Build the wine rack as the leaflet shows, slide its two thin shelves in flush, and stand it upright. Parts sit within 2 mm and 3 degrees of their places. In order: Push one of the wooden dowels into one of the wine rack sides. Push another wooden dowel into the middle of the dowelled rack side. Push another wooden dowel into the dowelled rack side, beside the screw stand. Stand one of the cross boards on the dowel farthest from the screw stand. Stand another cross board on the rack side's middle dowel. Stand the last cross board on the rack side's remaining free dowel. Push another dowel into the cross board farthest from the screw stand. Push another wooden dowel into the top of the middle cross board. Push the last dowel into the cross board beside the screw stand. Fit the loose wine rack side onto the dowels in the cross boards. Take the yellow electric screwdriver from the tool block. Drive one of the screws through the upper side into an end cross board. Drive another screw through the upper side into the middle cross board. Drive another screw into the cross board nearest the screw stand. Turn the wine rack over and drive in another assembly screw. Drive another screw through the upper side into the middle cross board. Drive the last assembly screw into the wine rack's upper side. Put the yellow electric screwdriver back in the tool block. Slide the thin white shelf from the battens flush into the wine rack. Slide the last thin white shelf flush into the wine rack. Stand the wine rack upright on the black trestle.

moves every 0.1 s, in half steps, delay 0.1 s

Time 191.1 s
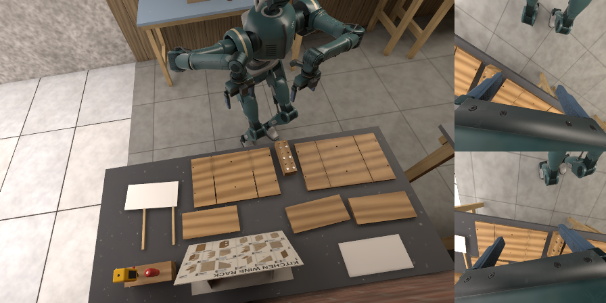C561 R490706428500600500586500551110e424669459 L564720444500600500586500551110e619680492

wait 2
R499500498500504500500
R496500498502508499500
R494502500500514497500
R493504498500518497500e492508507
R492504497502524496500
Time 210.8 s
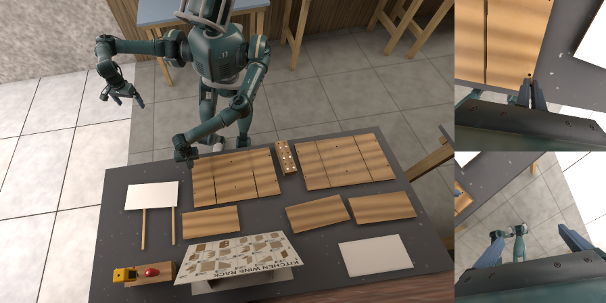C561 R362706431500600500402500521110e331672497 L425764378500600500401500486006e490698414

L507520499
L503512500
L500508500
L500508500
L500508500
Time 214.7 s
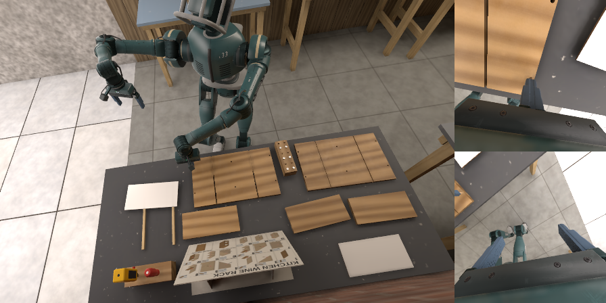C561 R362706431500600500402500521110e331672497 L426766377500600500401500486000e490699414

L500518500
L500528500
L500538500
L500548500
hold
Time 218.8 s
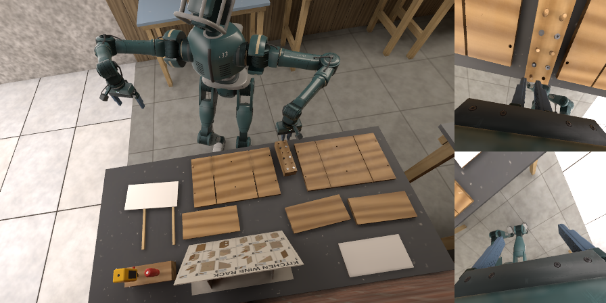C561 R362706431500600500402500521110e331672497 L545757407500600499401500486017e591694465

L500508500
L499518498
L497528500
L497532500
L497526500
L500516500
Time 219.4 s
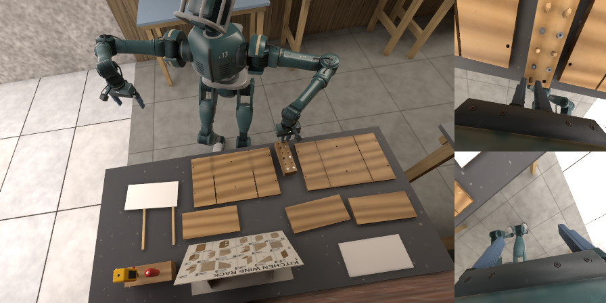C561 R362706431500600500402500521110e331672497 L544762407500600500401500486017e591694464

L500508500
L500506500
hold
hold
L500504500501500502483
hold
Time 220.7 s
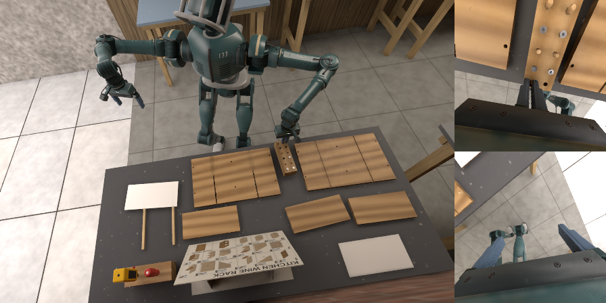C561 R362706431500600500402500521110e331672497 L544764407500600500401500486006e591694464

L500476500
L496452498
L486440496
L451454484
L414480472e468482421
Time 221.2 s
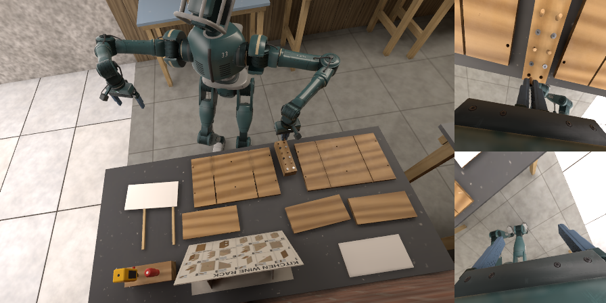C561 R362706431500600500402500521110e331672497 L542754406500600499401500485006e591694464

L395498465e454478402
L392504465e446478401
L395506465
L395506465
L393508466
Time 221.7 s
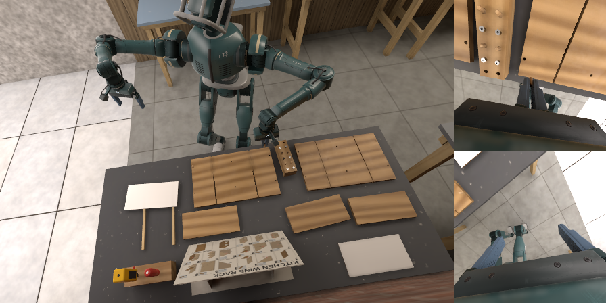C561 R362706431500600500402500521110e331672497 L515754397500600500401500486006e579689441

L393508466
L393508463
L395508465
L396512466e406500444
L401520469e409502454
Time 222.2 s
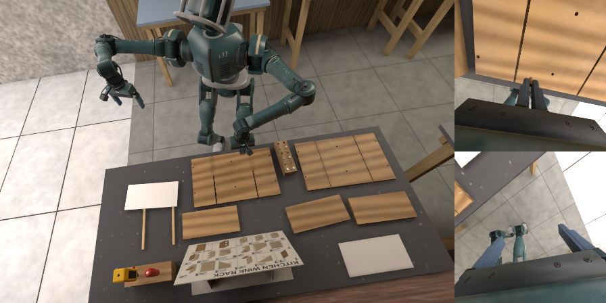C561 R362706431500600500402500521110e331672497 L488757388500600500401500486006e557689421

L432534477
L465546488
L490534495
hold
hold
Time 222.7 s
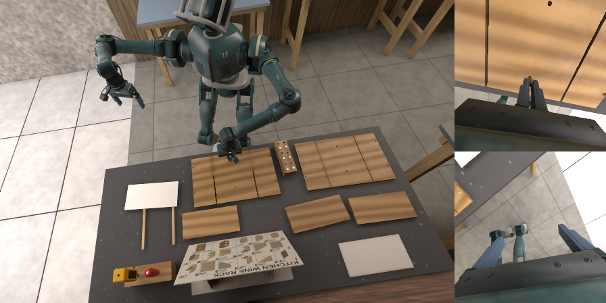C561 R362706431500600500402500521110e331672497 L475764384500600500401500486006e542692414

hold
L503500500
hold
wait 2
L500508506
L499514508
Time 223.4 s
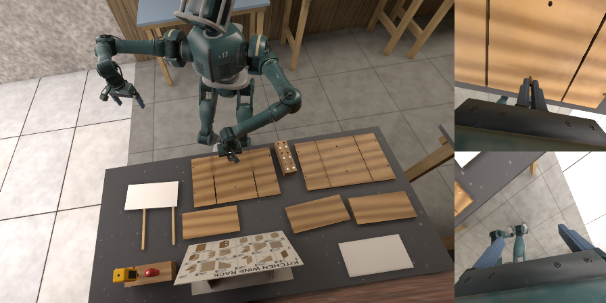C561 R362706431500600500402500521110e331672497 L476765384500600500401500486006e542692414

L501516507
L500510503
L500508500
L500508500
L500510500
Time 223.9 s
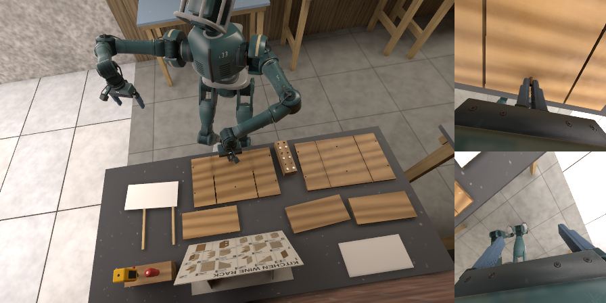C561 R362706431500600500402500521110e331672497 L476768385500600500401500486006e543693414

L500508500
hold
hold
hold
L502510499
L502518499
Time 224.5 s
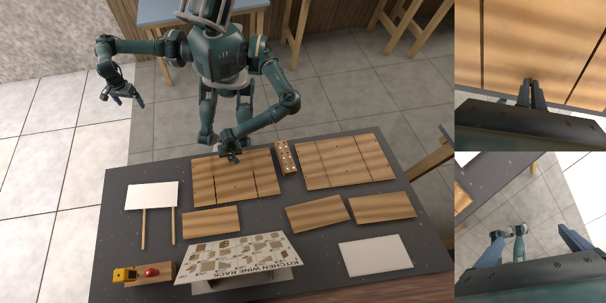C561 R362706431500600500402500521110e331672497 L475769385500600500401500486006e542694414

L502524499
L502528499
hold
hold
hold
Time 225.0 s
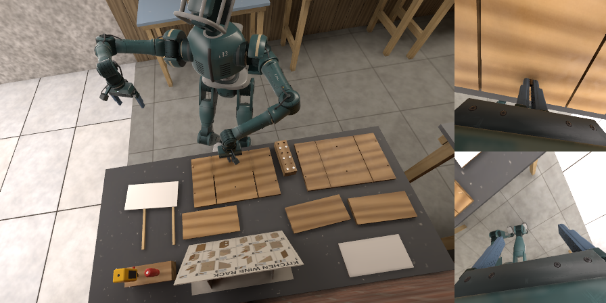C561 R362706431500600500402500521110e331672497 L475771386500600499401500486006e542695414

L502512499
L502506499503500500510
L502506499501500502509
L500502500500500500500
hold
L500494500
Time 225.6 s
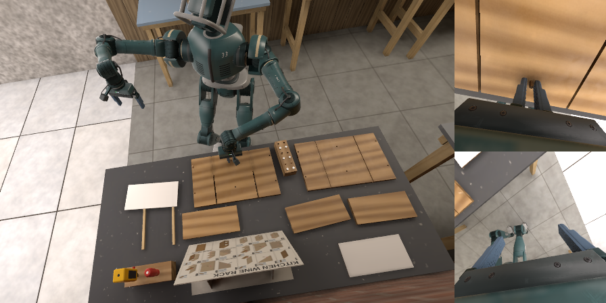C561 R362706431500600500402500521110e331672497 L476772385500600500401500486015e542696414

L506478500
L514460501
L544456504
L578462506
L594470508
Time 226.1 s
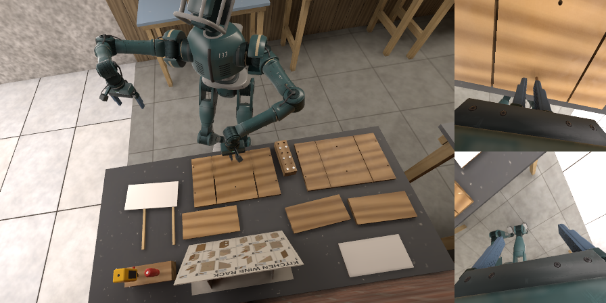C561 R362706431500600500402500521110e331672497 L482764386500600500401500486015e546692415

L597476508
L597478508e579484553
L599478509
L599478509
L600480508
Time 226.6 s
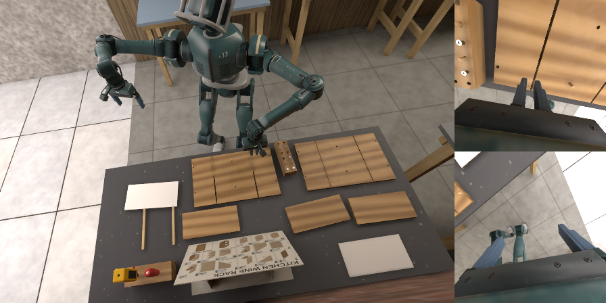C561 R362706431500600500402500521110e331672497 L507758388500600500401500486015e567689428

L600480508500500500500
L599480509500500500503
L597482508
L593488506
L565512504
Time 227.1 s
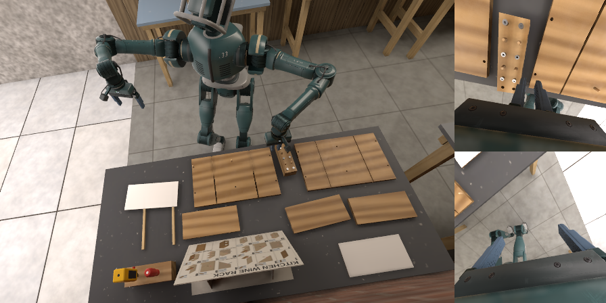C561 R362706431500600500402500521110e331672497 L530753390499600500401499486018e582690445

L534534502
L511530501
L503512500
hold
hold
hold
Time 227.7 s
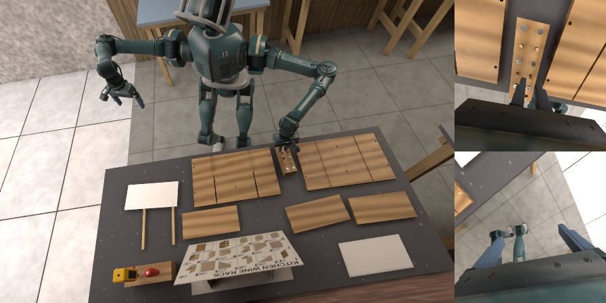C561 R362706431500600500402500521110e331672497 L540757391500600500401500486018e585692450

L500506500
L500514500
L500522500
L500526497
L502524499
L500520500
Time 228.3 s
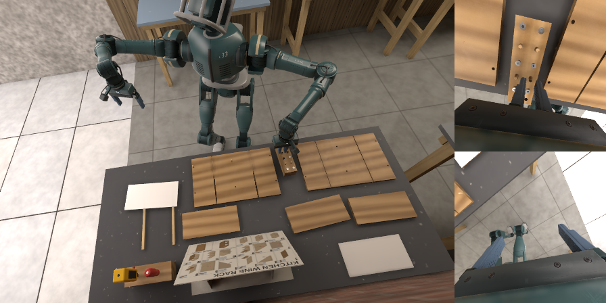C561 R362706431500600500402500521110e331672497 L540761391500600500401500486018e585692449

L500514500
L500510500
L500508500
hold
L500506500
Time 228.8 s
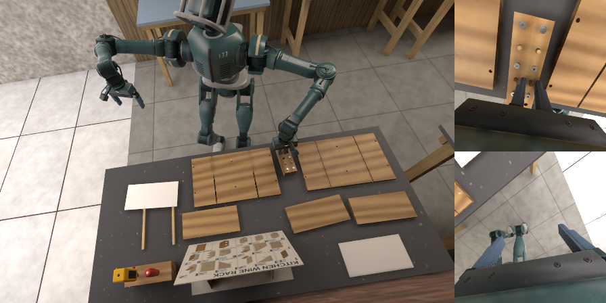C561 R362706431500600500402500521110e331672497 L540764391500600500401500486018e584693449

hold
hold
L500506500500500500482
hold
hold
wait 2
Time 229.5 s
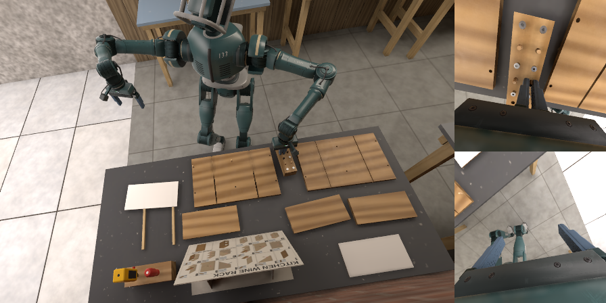C561 R362706431500600500402500521110e331672497 L540764391500600500401500486006e584693449

hold
L500496500
L500484500e501492504
L500464500e501486507
L496452501
L470456502
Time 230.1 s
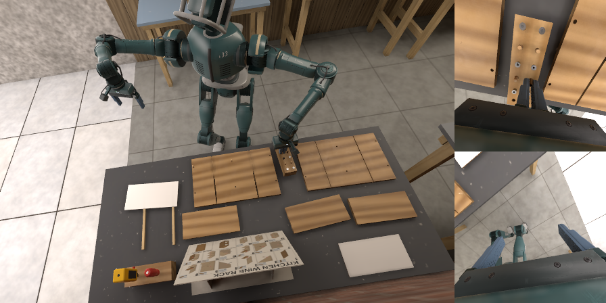C561 R362706431500600500402500521110e331672497 L540761391500600500401500486006e585692449

L443472505
L427506505
L435536504
L460552503
L484550500
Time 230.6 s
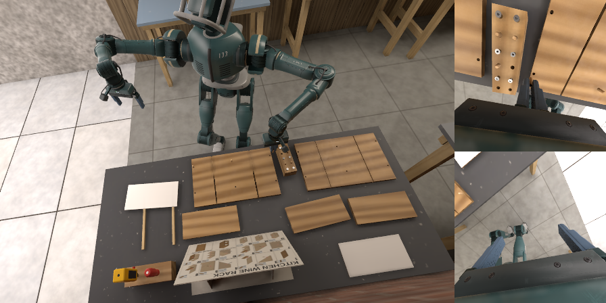C561 R362706431500600500402500521110e331672497 L527758392500600500401500486006e580691442

L498532501
hold
hold
hold
hold
L503506500
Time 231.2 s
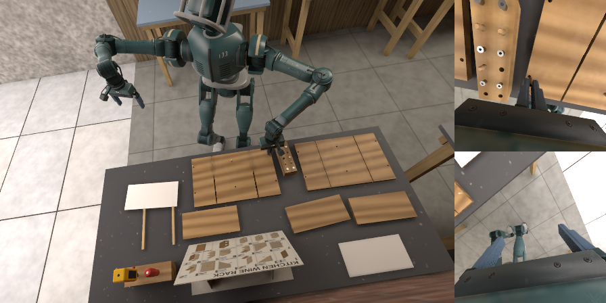C561 R362706431500600500402500521110e331672497 L525765392500600500401500486006e579692441

L504512502
L504514502
L501510502
L501510502
L500510500
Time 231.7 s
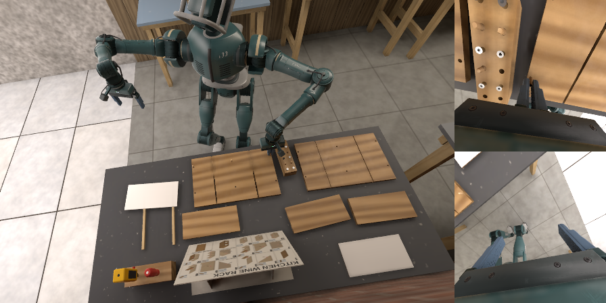C561 R362706431500600500402500521110e331672497 L526767392500600500401500486006e579693441

L500508500
L500506500
hold
hold
L502504499
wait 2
L502512499
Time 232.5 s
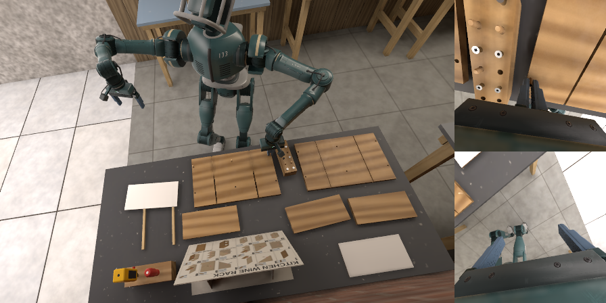C561 R362706431500600500402500521110e331672497 L525769392500600500401500486006e579694441

L502520499
L502526499
L502528499
L502526499
hold
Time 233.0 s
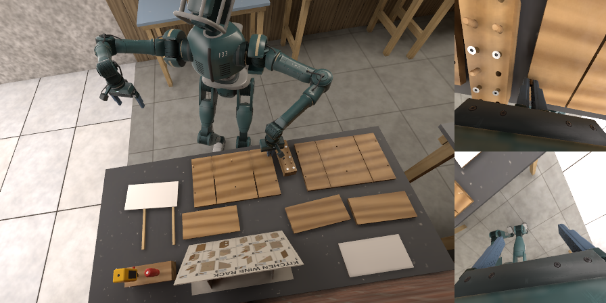C561 R362706431500600500402500521110e331672497 L525771392500600499401500486006e579694440

hold
L502510499e499494496
L502502499501500502510
L502500499501500502509
L502500499500500500500
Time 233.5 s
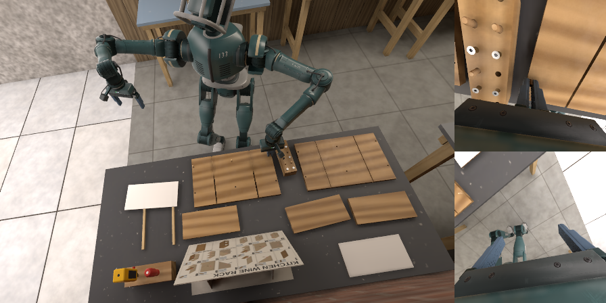C561 R362706431500600500402500521110e331672497 L525771392499600500401499486006e579693440

hold
hold
hold
L499496498
L500480497
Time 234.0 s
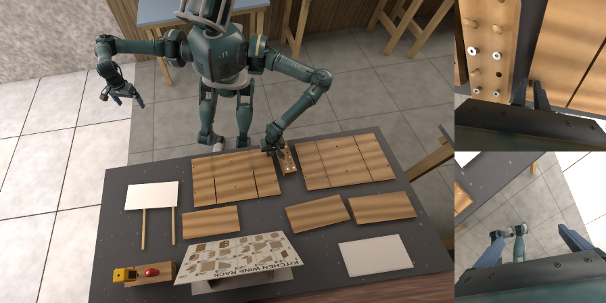C561 R362706431500600500402500521110e331672497 L526771392500600500401500486015e579693440

L500464494
L500470497
L500488500
hold
L502500499500500500485
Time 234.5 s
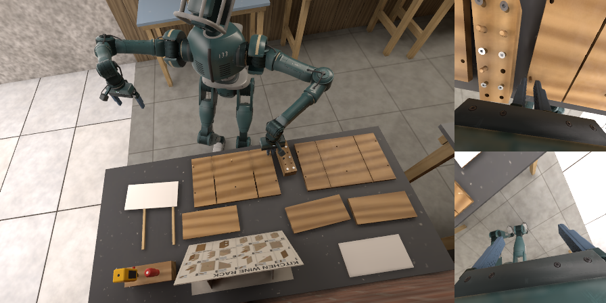C561 R362706431500600500402500521110e331672497 L526765392500600500401500486015e579692441

hold
L500500500
hold
hold
L500504500
L500508500
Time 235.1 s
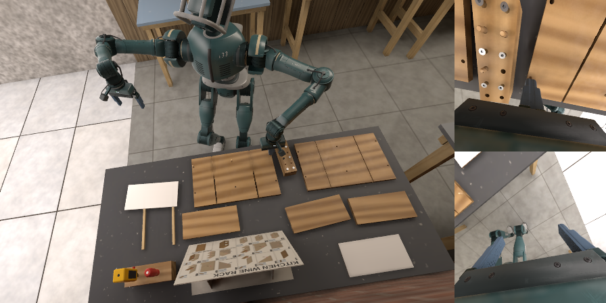C561 R362706431500600500402500521110e331672497 L526765392500600500401500486000e579692441

L500512500
L500514500
L500518500
L500524500
L500534500
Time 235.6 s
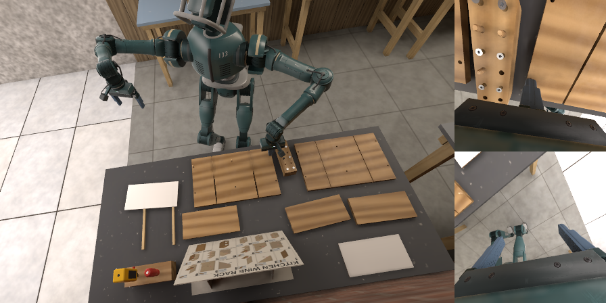C561 R362706431500600500402500521110e331672497 L526767391500600499401500486000e579693441

L500542500
L501544502
hold
hold
hold
L501520502503500500517
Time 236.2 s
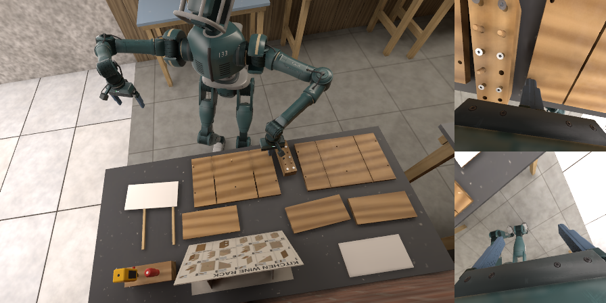C561 R362706432500600499402500521110e331672497 L526767391500600499401500486000e579693441

L500494500503500500528
L501464502
L500430500500500503529
L500418503
L500426500500500500500
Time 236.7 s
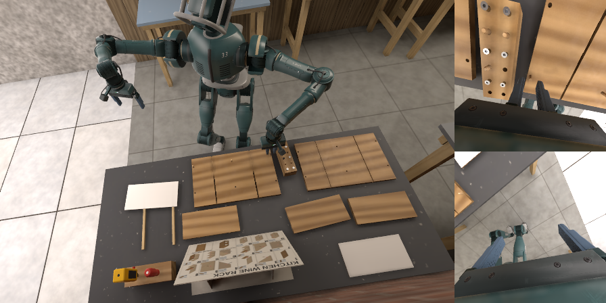C561 R362706431500600500402500521110e331672497 L526760391500600500401500486029e580691442

L500454500
hold
hold
hold
hold
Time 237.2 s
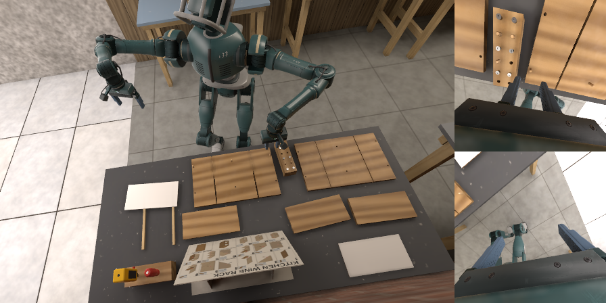C561 R362706431500600500402500521110e331672497 L526750392500600500401500486040e580689443

hold
B507499505
B518498514
B532496525
B544495534
B554495541
